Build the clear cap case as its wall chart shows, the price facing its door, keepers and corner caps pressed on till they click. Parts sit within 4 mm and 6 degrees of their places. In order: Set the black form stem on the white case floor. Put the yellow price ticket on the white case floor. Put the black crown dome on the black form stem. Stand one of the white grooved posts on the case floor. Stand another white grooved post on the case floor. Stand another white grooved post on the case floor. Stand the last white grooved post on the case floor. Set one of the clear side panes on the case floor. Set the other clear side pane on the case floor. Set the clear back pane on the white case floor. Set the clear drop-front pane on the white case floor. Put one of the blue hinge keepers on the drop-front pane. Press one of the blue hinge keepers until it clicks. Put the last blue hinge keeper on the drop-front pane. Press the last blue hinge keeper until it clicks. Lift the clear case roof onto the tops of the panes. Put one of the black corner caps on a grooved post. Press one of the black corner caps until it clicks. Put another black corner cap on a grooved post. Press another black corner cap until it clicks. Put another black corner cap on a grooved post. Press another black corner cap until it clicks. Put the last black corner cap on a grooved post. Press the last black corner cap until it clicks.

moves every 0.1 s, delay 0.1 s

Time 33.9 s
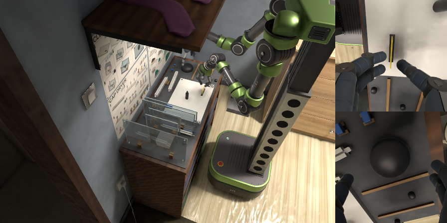C549 R540796643501600500558499581122t500430646i512569647m488569647e622743610 L564793573504600500408504539016t500517646i512484647m488484647e615752490

R500499499500500501500
hold
R500500499
R500509500
R500518500
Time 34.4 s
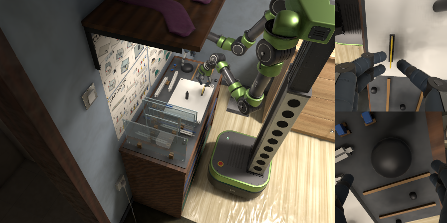C549 R540797643500600500559500581122t500430646i512569647m488569647e623743610 L564793573504600500408504539016t500517646i512484647m488484647e615752490

R500527501
R500531501500500501500
R500529501
R500525500
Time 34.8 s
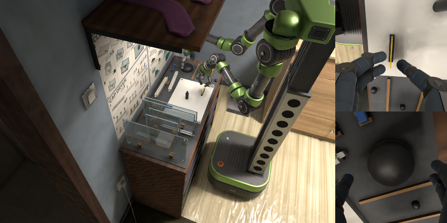C549 R540807644500600500559500581122t500430646i512569647m488569647e622742611 L564793573504600500408504539016t500517646i512484647m488484647e615752490

R500521499
R501518499
R501512499
hold
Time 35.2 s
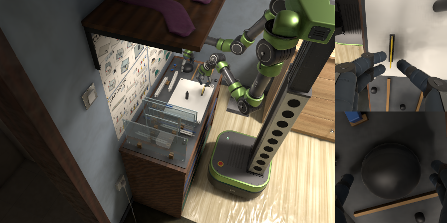C549 R540814644500600500558500581122t500430646i512569647m488569647e621742611 L564793573504600500408504539016t500517646i512484647m488484647e615752490

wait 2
Rt500503500i500496500m500496500
Rt500504500i500495500m500495500
Rt500504500i500495500m500495500
Rt500504500i500495500m500495500
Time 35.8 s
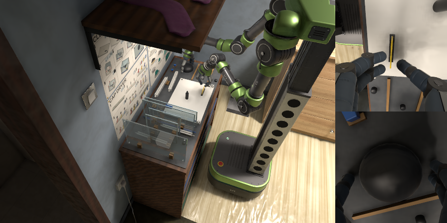C549 R540814644499600500559500581116t500433646i512566647m488566647e621742611 L564793573504600500408504539016t500517646i512484647m488484647e615752490

Rt500504500i500495500m500495500
Rt500504500i500495500m500495500
Rt500504500i500495500m500495500
Rt500503500i500495500m500495500
Rt500503500i500495500m500495500
Rt500503500i500495500m500495500
Rt500503499i500495500m500495500
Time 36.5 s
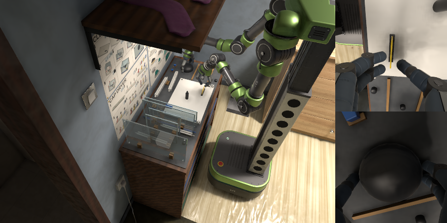C549 R540814644499600500559500581096t500441646i512554647m488555647e621742611 L564793573504600500408504539016t500517646i512484647m488484647e615752490

Rt500503499i500495500m500495500
Rt500501500i500499500m500498500
Rt500507502i500495501m500495501
Rt500513502i500491501m500491501
Rt500515502i500490501m500490501
Rt500515500i500489500m500489500
hold
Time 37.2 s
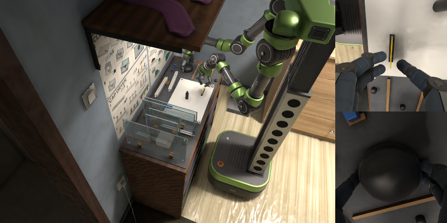C549 R540814644499600500558500581092t500443646i512552647m488553647e621742611 L564793573504600500408504539016t500517646i512484647m488484647e615752490

hold
Rm500488500
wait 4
R499499498
hold
hold
hold
R501488499 L492490497505495500500
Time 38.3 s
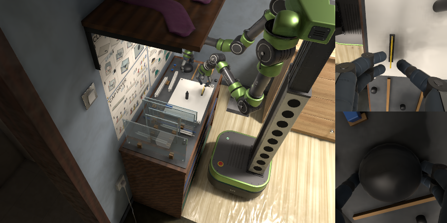C549 R539814643500600500559500581092t500443645i512552647m488553647e621742611 L564793573504600500408504539016t500517646i512484647m488484647e615752490

R501477496 L482480494510489501500
R499467484500498500500 L470467490517481501500
R497464467500494500500 L462458486522476502500
R494467448500491500500 L456451484526473502500
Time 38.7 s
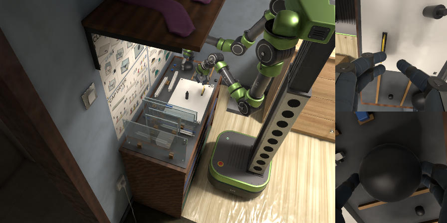C549 R539807641499600500558500582092t500443645i512552647m488553647e622743610 L557786572502599513403499526016t500517646i512484647m488484647e616752489

R493472434500488500500 L454448483527472502500
R493477426500487500500 L453448483528471502500
R493478423500486500500 L453447483528471502500
R494478423499486500500 L453448483528471502500
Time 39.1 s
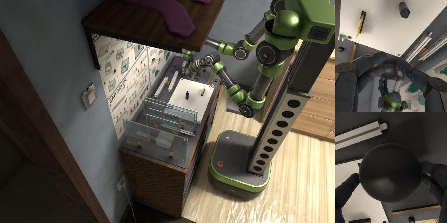C549 R537798620499600501546500589092t500443645i512552647m488553647e625745602 L541768567491590542401494492016t500517646i512484647m488484647e617752486

R494478423499486500500 L453447483528472503500
R495478423499487500500 L453447483529472503500
R495479423499487500500 L453447483529473503500
R497481422499486500500 L453447482530473502500
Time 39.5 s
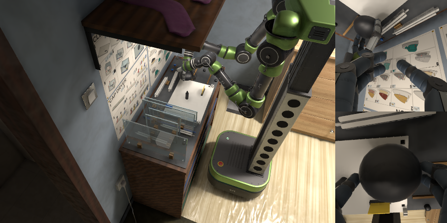C549 R535791594499600500531500595092t500443645i512552647m488553647e625746594 L525750562471572564409500459016t500517646i512484647m488484647e616752486

R498483422499486500500 L453447482530473502500
R500488427499487500500 L454448482530474502500
R501494436500489500500 L456451483528476503500
R502506455500492500500 L464459486524481502500
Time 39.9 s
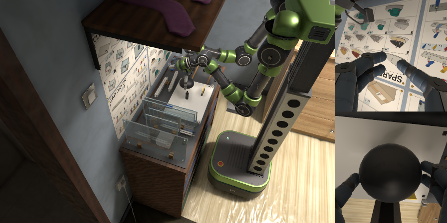C549 R534786568499600500516500599092t500443645i512552647m488553647e623746587 L508732556449547572425517436016t500517646i512484647m488484647e611752489

R502515474 L473469489518485502500
R502514489499498501500 L485481494511491501500
hold
hold
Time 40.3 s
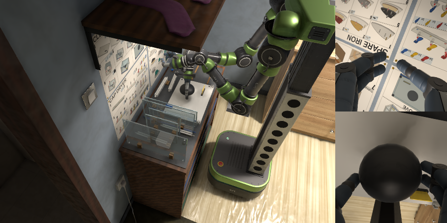C549 R534790559499600500510500599092t500443645i512552647m488553647e622746584 L498722553436531570436529429016t500517646i512484647m488484647e605751491

R501500500
hold
hold
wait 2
R501499501 L502499501
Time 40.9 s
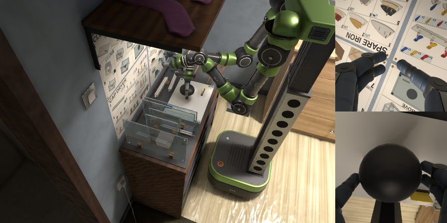C549 R534790559499600500510500599092t500443645i512552647m488553647e622746584 L498722552436530570436529429016t500517646i512484647m488484647e605751491

hold
L502499501
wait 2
R501500500
R500501501500500499500
hold
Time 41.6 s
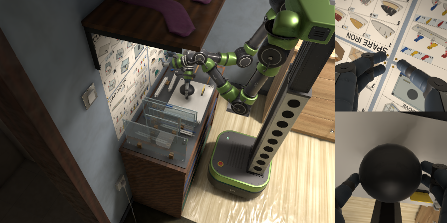C549 R534790559499600500510500599092t500443645i512552647m488553647e622746584 L498722553436531570436529429016t500517646i512484647m488484647e605751491

R500502501
R501502501
R502503501
R502504501
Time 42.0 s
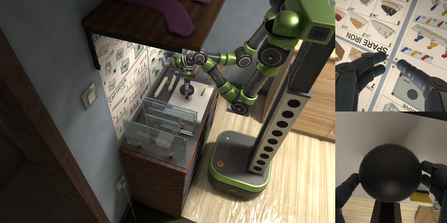C549 R534791559500600500510500599092t500443645i512552647m488553647e622745584 L498722553436531570436529429016t500517646i512484647m488484647e605751491

R502505501
R501506501
R501506500
R501507500
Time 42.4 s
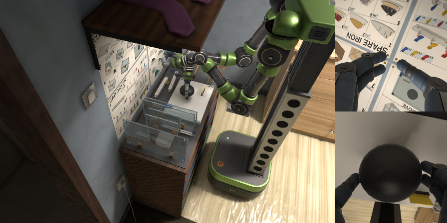C549 R534792560500600500510500599092t500443645i512552647m488553647e622745584 L498722553436531570436529429016t500517646i512484647m488484647e605751491

R501499500
hold
hold
hold
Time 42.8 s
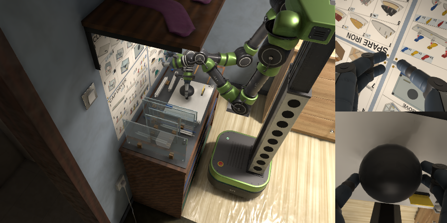C549 R534793560500600500510500599092t500444645i512552647m488553646e622745584 L499722553436530570436529429016t500517646i512484647m488484647e605751491

hold
hold
R502497500
R502495500
R503495500
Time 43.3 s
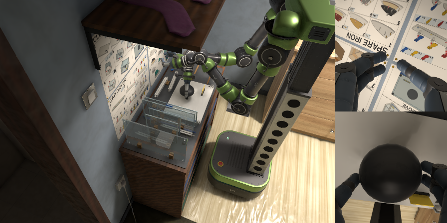C549 R534793560500600500510500599092t500444645i512552647m488553646e622745584 L498722553436530570436529429016t500517646i512484647m488484647e605751491

R504497500
R504498500500500499500
hold
hold
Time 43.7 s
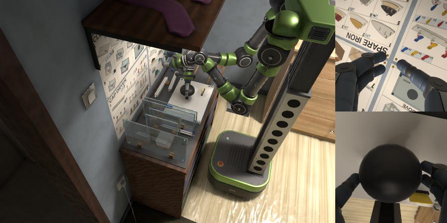C549 R535792560500600500510500599092t500444645i512552647m488553646e623746584 L498722553436531570436529429016t500517646i512484647m488484647e605751491

hold
hold
R500500500500500501500
R499501501
R500503501
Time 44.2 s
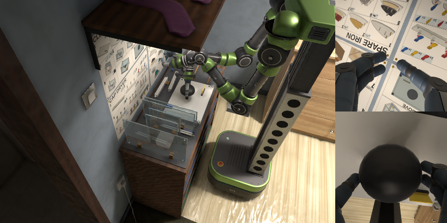C549 R535792560500600500511500599092t500444645i512552647m488553646e622746584 L498722553436531570436529429016t500517646i512484647m488484647e605751491

R500505501500500501500
R501506500
R501506500
R501506500
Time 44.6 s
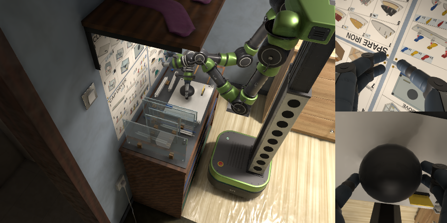C549 R535794560499600500510500599092t500444645i512552647m488553646e623746584 L498722553436531570436529429016t500517646i512484647m488484647e605751491

R501506500
R501506500
R501506500
R501506500
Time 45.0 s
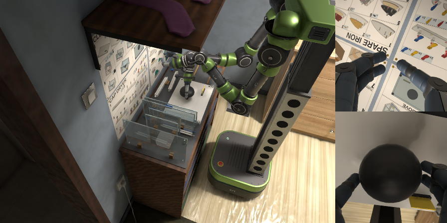C549 R535796560499600500510500599092t500444645i512552647m488553646e623746584 L498722553436531570436529429016t500517646i512484647m488484647e605751491

R501506500
R501504500
hold
hold
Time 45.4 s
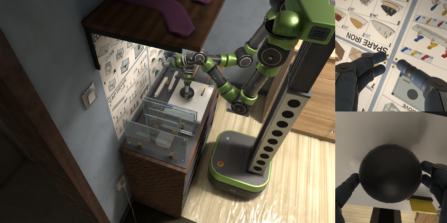C549 R535798560499600500510500599092t500444645i512552647m488553646e623746584 L499722553436530570436529429016t500517646i512484647m488484647e605751491

Rt500511501i500492500m500491500
Rt500504500i500497500m500497500
Rt500499500i500501500m500501500
Rt500498500i500502500m500502500
R501500500t500497500i500503500m500503500
Rt500496500i500504500m500504500
Rt500489500i500512500m500512500
Rt500489500i500513500m500513500
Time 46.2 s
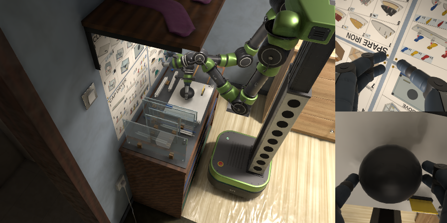C549 R535798560499600500510500599101t500439645i512557647m488557646e623746584 L498722553436531570436529429016t500517646i512484647m488484647e605751491

Rt500492500m500510500
hold
hold
hold
R501498500
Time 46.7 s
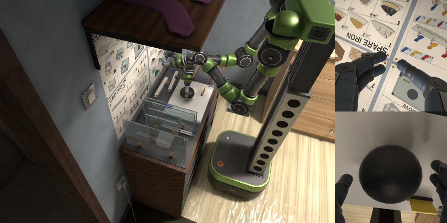C549 R535798560499600500510500599123t500429645i512569646m488569646e623746584 L498722553436530570436529429016t500517646i512484647m488484647e605751491

R501492500
R501484500
R501475500
R501469500
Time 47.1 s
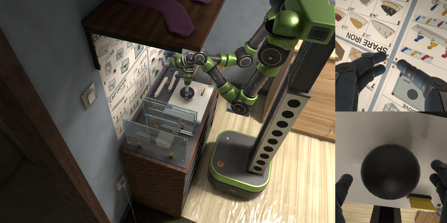C549 R535795560499600500511500599123t500429645i512569646m488569646e623746584 L498722553436531570436529429016t500517646i512484647m488484647e605751491

R502469500
R502473500
R502483500
hold
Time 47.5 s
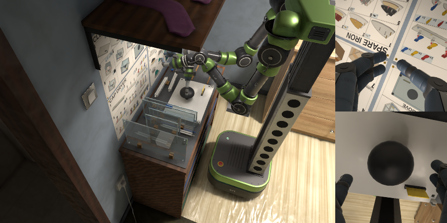C549 R535785560499600500511500599123t500429645i512569646m488569646e622745584 L498722553436530570436529429016t500517646i512484647m488484647e605751491

R501497500
hold
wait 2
R502496511503499501500 L502510504495505500500t500506500i500493500m500493500
R503491523506498503500 L502522509490510499500
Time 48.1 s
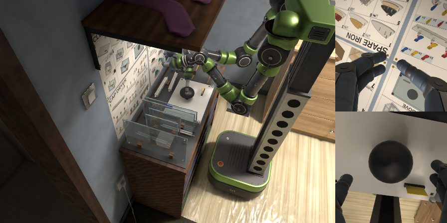C549 R535784560499600500510500599123t500429645i512569646m488569646e622745584 L498722553436531570436529429016t500518646i512484647m488484647e605751491

R506486541511497505500 L502539516483517498500
R508483554515496506500 L502551520479523497500
R510484564518495507500 L503559523476527497500
R510485569521495507500 L504562524475528497500
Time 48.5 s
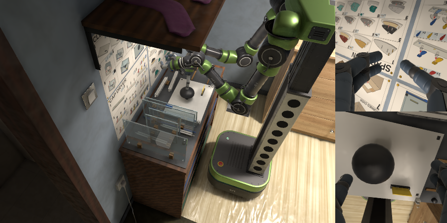C549 R536780574493599512507488599123t500429645i512569646m488569646e625747587 L499735558452546574423518439028t500523646i512478647m488478647e604751492

R511487572523495507500 L504563524474529498500
R511488573524495506500 L504563524474530498500
R512488573524495506500 L504563524475530498500
R512488573523495505500 L504563524475530498500
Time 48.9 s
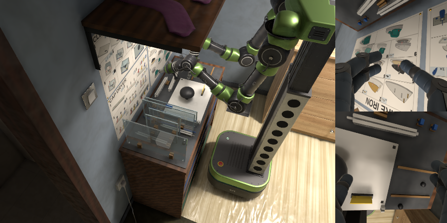C549 R538776595484593533504468595123t500429645i512569646m488569646e629748589 L500755565475567570408507461029t500523646i512477647m488477647e600750494

R513486573523495504500 L504563524476531498500
R513485573522495503500 L505563523476531498500
R514484573522495502500 L505561522477531498500
R514484573522494501500 L506558521478529499500
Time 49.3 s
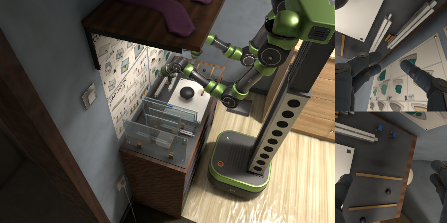C549 R542771620477581554501445583122t500429645i512569646m488569646e634749591 L502777573500585553400504494029t500523646i512477647m488477647e591747500

R515483572523494500500 L505549517482525499500
R515483572523494499500 L505537513486519500500
R515482571523494499500 L503521507492512500500
R515481571522494499500 L502509503
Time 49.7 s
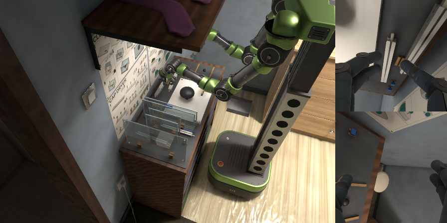C549 R546766646472565570496426567122t500429645i512569646m488569646e637750594 L503795579515594530403508524029t500523646i512477647m488477647e583742508

R515481568521494499500
R514483563520495499500
R511486552516496499500 L501499499
R509489539513497499500
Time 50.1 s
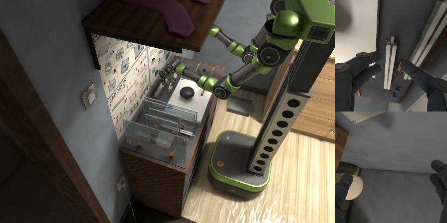C549 R550759671467546583491411545122t500429645i512569646m488569646e639750597 L504798580516595526405509528029t500523646i512477647m488477647e582741510

R505493523
hold
hold
hold
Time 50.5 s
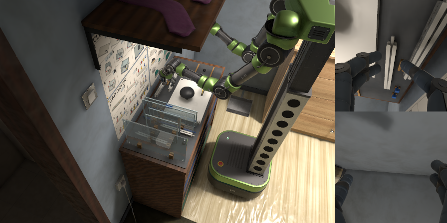C549 R552757680465539585489408538122t500429645i512569646m488569646e639750598 L504798580516595526404509528029t500523646i512477647m488477647e582741510

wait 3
L500499499
R501499498 L500499498
hold
hold
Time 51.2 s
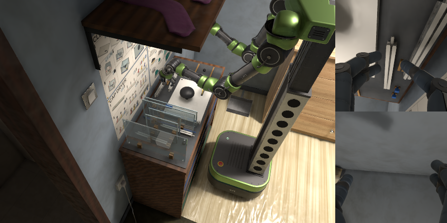C549 R552757679465538585489408537122t500429645i512569646m488569646e639750598 L504798580516595526404509528029t500523646i512477647m488477647e582741510

hold
L502508502
L504516505499500500500
L505524508
L506526508
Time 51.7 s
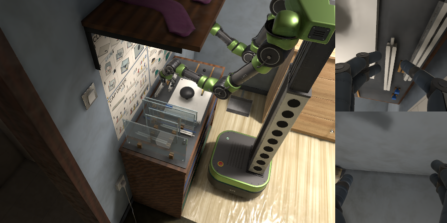C549 R552757679465538585490408537122t500429645i512569646m488569646e639750598 L504800581516595526404509528029t500523646i512477647m488477647e582741510

L506525507
L505523506
L504519505500500500500
L504516504
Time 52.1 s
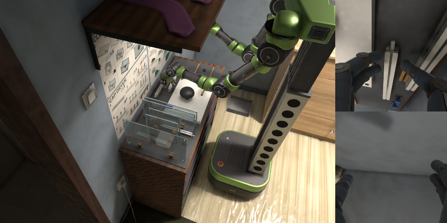C549 R552757679465538585489408537122t500429645i512569646m488569646e639750598 L506809583516595525405509528029t500523646i512477647m488477647e581740512

L503510502
hold
hold
L501500499
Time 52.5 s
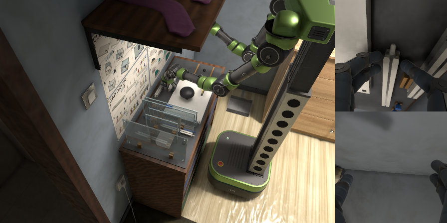C549 R552757679465538585490408537122t500429645i512569646m488569646e639750598 L506813585517595525405509528029t500523646i512477647m488477647e581739513

Lt500495500i500504500m500505500
Lt500494500i500505500
Lt500494500i500505500m500505500
Lt500494500i500505500m500505500
Lt500499500i500505500m500501500
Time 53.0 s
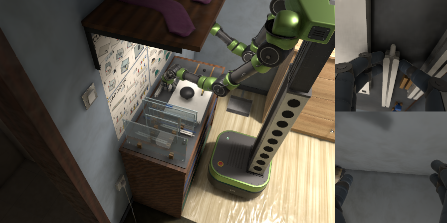C549 R552757679465538585490408537122t500429645i512569646m488569646e639750598 L506813585517595525405509528020t500519646i512481647m488481647e581739513

Lt500494498i500504499m500504499
Lt500485493i500511496m500512496
Lt500476487i500517492m500519492
Lt500474486i500519491m500520491
Lt500476488i500520491m500521491
